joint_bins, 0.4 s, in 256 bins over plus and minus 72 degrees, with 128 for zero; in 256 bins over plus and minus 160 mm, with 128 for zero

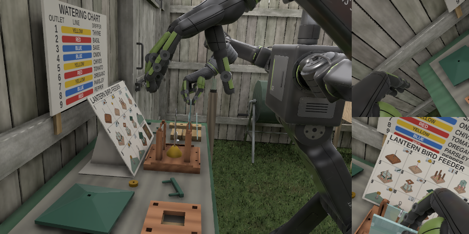R joints 109 33 -101 136 55 -77 117, 396 -22 1066, 9 28 -95, 100 -4 8, 0, tips 15 39 124, 24 52 125, 6 53 125, -10 43 56, -22 42 51. L joints 50 90 -11 90 90 -93 0, 389 544 1209, 0 0 -100, -100 0 0, 96, tips 15 12 123, 21 -106 124, 4 -106 125, -13 -107 122, -28 -104 102. Torso joints 450. Base. Camera 382 971 1271, 7 -96 -26, -100 -8 4

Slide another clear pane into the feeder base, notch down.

121 127 122 129 116 128 133 0 128 128 128 128 128 128 128 128 128 128 128 128 128 128 128 128 128 128 128 128 128 128 255 128 128 128 128 128 128 128 128 128 128 128 128 128 128 128 128 128 128 128
